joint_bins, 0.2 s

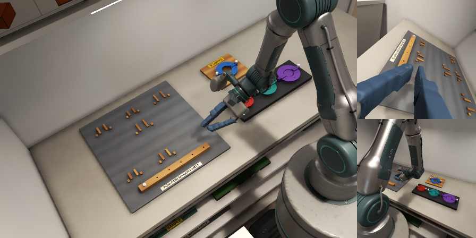R joints 7 31 136 86 61 0, 438 169 102, 16 86 -49, 97 -5 23, 9. Torso joints 145. Base. Camera -142 602 1074, 54 -31 -78, -60 -79 -11

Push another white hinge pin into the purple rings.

158 131 119 97 136 133 19 128 128 128 128
